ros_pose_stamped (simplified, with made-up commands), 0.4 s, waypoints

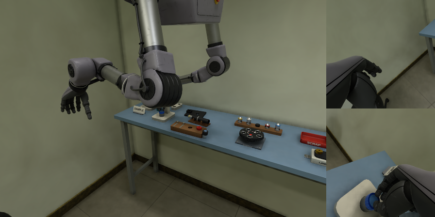R 338 -268 69, 3 -13 -99, 97 24 0, 8, tips 15 36 123, 21 58 124, 5 59 124, -11 40 65, -27 38 60. L 331 301 256, 0 -1 -100, -99 14 -1, 96, tips 15 12 123, 26 -105 124, 5 -106 125, -16 -106 122, -40 -102 103. Base. Camera -377 717 561, 54 -76 -37, -82 -57 -4
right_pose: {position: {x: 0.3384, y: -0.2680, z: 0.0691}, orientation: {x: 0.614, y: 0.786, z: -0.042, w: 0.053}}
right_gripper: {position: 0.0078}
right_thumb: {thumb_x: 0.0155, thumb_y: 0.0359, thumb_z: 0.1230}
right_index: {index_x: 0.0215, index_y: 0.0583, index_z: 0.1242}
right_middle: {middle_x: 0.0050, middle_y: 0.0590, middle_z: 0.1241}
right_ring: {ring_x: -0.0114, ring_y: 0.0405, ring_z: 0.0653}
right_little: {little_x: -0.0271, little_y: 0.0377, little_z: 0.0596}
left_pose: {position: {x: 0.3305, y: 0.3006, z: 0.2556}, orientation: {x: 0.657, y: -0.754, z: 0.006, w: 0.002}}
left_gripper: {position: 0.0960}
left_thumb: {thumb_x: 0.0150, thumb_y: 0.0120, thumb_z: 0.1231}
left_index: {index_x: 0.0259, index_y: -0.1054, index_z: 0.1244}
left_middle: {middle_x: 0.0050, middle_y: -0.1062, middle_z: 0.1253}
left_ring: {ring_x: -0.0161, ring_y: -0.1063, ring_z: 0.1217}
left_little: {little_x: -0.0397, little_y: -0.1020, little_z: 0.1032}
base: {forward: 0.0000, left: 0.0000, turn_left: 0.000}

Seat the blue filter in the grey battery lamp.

right_pose: {position: {x: 0.3382, y: -0.2679, z: 0.0590}, orientation: {x: 0.614, y: 0.786, z: -0.042, w: 0.053}}
right_gripper: {position: 0.0022}
right_thumb: {thumb_x: 0.0151, thumb_y: 0.0336, thumb_z: 0.1248}
right_index: {index_x: 0.0214, index_y: 0.0605, index_z: 0.1255}
right_middle: {middle_x: 0.0050, middle_y: 0.0599, middle_z: 0.1253}
right_ring: {ring_x: -0.0113, ring_y: 0.0403, ring_z: 0.0664}
right_little: {little_x: -0.0271, little_y: 0.0377, little_z: 0.0595}
